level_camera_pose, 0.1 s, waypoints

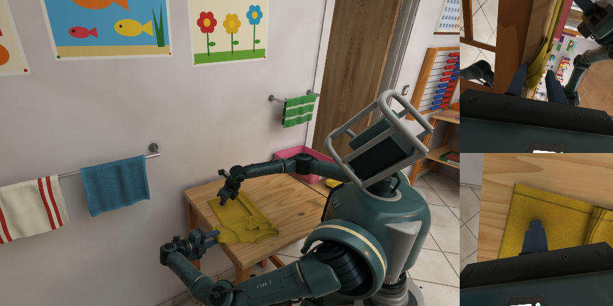R -27 744 1009, -32 91 26, 60 -2 80, 0. L -48 756 795, 76 20 62, 16 -98 12, 34. Base. Camera 762, 0 43 90, 100 -1 0
R493686502468591526560498580000 L488689449576520562516402512034 B500500500

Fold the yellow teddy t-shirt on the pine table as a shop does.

R493686502468591525560499580000 L488689449576521562517402513028
